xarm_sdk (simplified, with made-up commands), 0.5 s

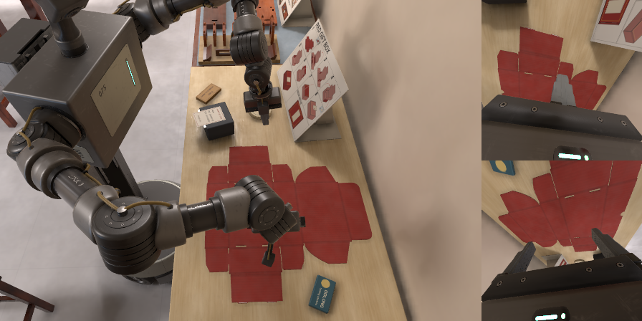R 642 -226 217, 5 40 -92, -97 -21 -14, 110. L 545 127 219, 15 4 -99, 95 26 15, 0. Base. Camera 635 -606 1028, -13 56 -82, 97 23 0
right.set_servo_cartesian([641.6, -225.8, 216.6, -171.2, 22.1, -74.6])
right.set_gripper_position(850)
left.set_servo_cartesian([544.9, 126.5, 218.7, 171.2, -0.1, 105.3])
left.set_gripper_position(0)
base.move(0.0, 0.0, 0.0)

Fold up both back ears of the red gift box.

right.set_servo_cartesian([637.8, -225.1, 220.0, -171.0, 22.0, -74.5])
left.set_servo_cartesian([541.1, 127.1, 221.2, 171.0, -0.1, 105.3])
base.move(44.0, -0.2, -0.4)
